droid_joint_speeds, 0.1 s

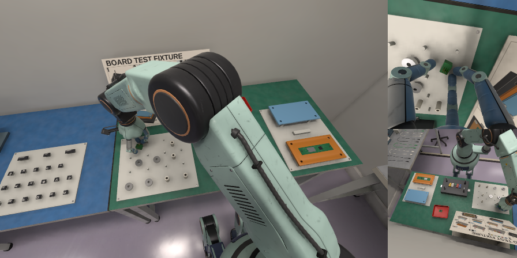R joints -38 40 81 -9 52 66, 435 361 30, -1 -1 -100, 92 -39 0, 27, tips 0 -45 146, 9 5 147, -9 5 147. Torso joints 165. Base. Head -10 56. Camera 51 198 643, 55 -10 -83, -17 -98 0

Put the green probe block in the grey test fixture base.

[-0.02, -0.06, -0.02, 0.00, 0.08, -0.94, 0.81, 0.000, 0.000, 0.000, 0.000, 0.000, 0.000, 0.000, 0.000, 0.000, 0.000, 0.000, 0.000, 0.00, 0.00, 0.00]
